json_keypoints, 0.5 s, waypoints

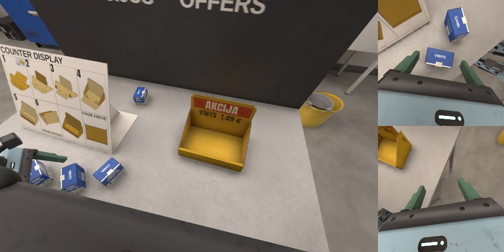R 384 -396 1000, 51 29 -81, 50 -87 1, 80. L 270 403 868, 33 -43 -84, -78 -62 1, 100. Base. Head 12 52. Camera 189 15 1299, 60 13 -79, 21 -98 0
{"right": {"points": [322.6, -430.4, 1097.8, 358.8, -352.7, 1000.0, 409.1, -439.5, 1001.0]}, "left": {"points": [230.1, 454.4, 968.8, 222.4, 365.5, 868.5, 316.6, 440.4, 867.1]}, "base": [0.0, 0.0, 0.000], "head": [0.208, 0.909]}

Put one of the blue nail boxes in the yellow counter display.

{"right": {"points": [322.8, -430.3, 1097.6, 358.9, -352.6, 999.7, 409.2, -439.5, 1000.8]}, "left": {"points": [237.6, 443.9, 926.6, 231.9, 355.1, 826.1, 324.9, 431.4, 825.3]}}
